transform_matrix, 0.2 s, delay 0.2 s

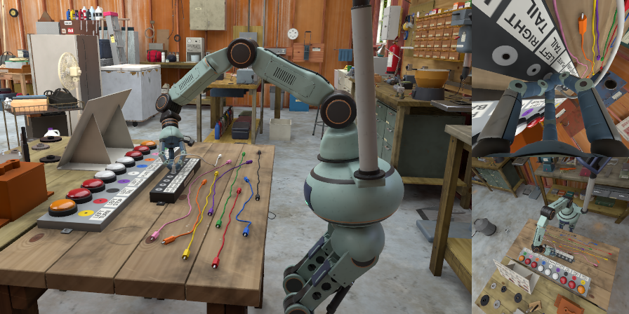R 528 76 53, -22 63 -75, -25 70 67, 0, tips 0 -1 140, 11 2 145, -9 4 144. Base. Camera 178 1380 464, 10 -96 -27, -99 -10 1
matrix: -0.943 -0.252 -0.215 0.528 -0.332 0.702 0.630 0.076 -0.008 0.666 -0.746 0.053; gripper: 0.000; thumb: 0.000 -0.001 0.140; index: 0.011 0.002 0.145; middle: -0.009 0.004 0.144
base: 0.000 0.000 0.000

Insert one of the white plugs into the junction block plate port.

matrix: -0.944 -0.252 -0.214 0.529 -0.331 0.705 0.627 0.075 -0.007 0.662 -0.749 0.052; gripper: 0.027; thumb: 0.000 -0.022 0.146; index: 0.020 0.012 0.147; middle: -0.020 0.012 0.147
